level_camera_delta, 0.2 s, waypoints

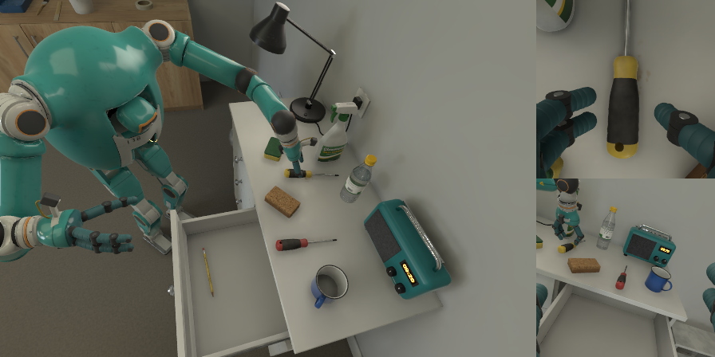R -254 524 254, 95 14 27, 31 -39 -87, 126, tips 0 -75 146, 12 74 147, -12 74 147. L 177 728 589, 38 93 5, 4 4 -100, 47, tips 0 33 145, 12 -32 146, -12 -32 146. Camera 1625, 7 81 59, 100 -9 0

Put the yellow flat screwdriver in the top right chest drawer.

R500501500500500500500 L496524502500500501501t500501500i500500500m500500500
